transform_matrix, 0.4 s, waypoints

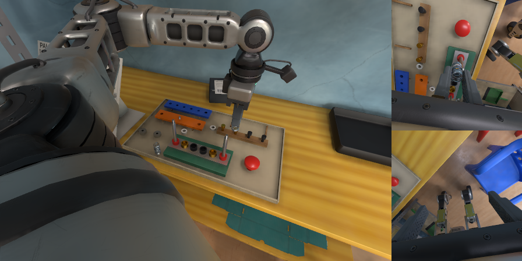R 393 -91 332, 0 0 -100, 0 -100 0, 110. L 393 288 199, 2 0 -100, -86 -51 -1, 20. Base. Head 53 45. Camera 89 65 509, 43 57 -70, 80 -60 0
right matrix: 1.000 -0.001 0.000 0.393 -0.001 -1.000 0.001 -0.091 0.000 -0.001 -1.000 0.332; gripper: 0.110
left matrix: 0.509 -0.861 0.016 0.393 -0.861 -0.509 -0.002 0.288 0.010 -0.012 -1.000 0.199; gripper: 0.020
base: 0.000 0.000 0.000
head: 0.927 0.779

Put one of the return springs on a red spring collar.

right matrix: 1.000 -0.001 0.000 0.393 -0.001 -1.000 0.000 -0.091 0.000 0.000 -1.000 0.332
left matrix: 0.509 -0.861 0.008 0.371 -0.861 -0.509 -0.001 0.295 0.005 -0.006 -1.000 0.194; gripper: 0.011
